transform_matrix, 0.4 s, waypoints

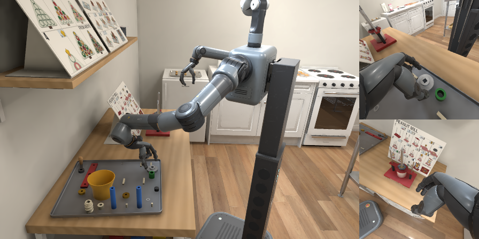R 514 -256 273, -32 13 -94, 83 51 -21, 40, tips 17 18 124, 26 75 125, 6 75 124, -15 75 121. L 373 400 47, -40 1 -92, -11 99 6, 42, tips 17 -7 123, 27 -86 125, 6 -44 75, -13 -40 67. Base. Camera -257 1271 739, 44 -81 -40, -87 -49 3
right matrix: -0.452 0.833 -0.319 0.514 0.850 0.511 0.130 -0.256 0.271 -0.212 -0.939 0.273; gripper: 0.040; thumb: 0.017 0.018 0.124; index: 0.026 0.075 0.125; middle: 0.006 0.075 0.124; ring: -0.015 0.075 0.121
left matrix: -0.909 -0.108 -0.402 0.373 -0.121 0.993 0.009 0.400 0.398 0.057 -0.916 0.047; gripper: 0.042; thumb: 0.017 -0.007 0.123; index: 0.027 -0.086 0.125; middle: 0.006 -0.044 0.075; ring: -0.013 -0.040 0.067
base: 0.000 0.000 0.000

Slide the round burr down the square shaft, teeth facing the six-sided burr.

right matrix: -0.452 0.833 -0.319 0.514 0.850 0.511 0.130 -0.255 0.271 -0.212 -0.939 0.273; middle: 0.006 0.074 0.124; ring: -0.015 0.076 0.121
left matrix: -0.909 -0.108 -0.402 0.366 -0.122 0.993 0.008 0.400 0.398 0.056 -0.915 0.018; thumb: 0.017 -0.006 0.123
